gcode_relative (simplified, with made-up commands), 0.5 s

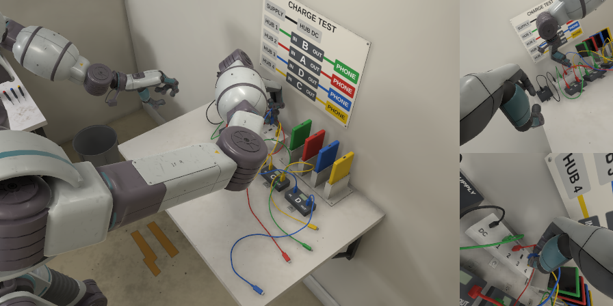R 845 89 905, -4 -43 -90, 100 4 -6, 2, tips 27 40 153, 24 71 155, 9 54 83. L 595 359 931, 50 -18 -85, -83 19 -53, 13, tips 25 -35 133, 26 -81 135, 9 -54 93. Base. Camera 73 -696 1882, 41 55 -73, 80 -60 0

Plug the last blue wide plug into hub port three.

T1 G91 G1 X-0.1 Y0.2 Z-9.4 A0.0 B0.0 C0.0 S0.0
T2 G91 G1 X13.3 Y3.7 Z-0.5 A2.0 B-2.3 C-0.6 S13.1
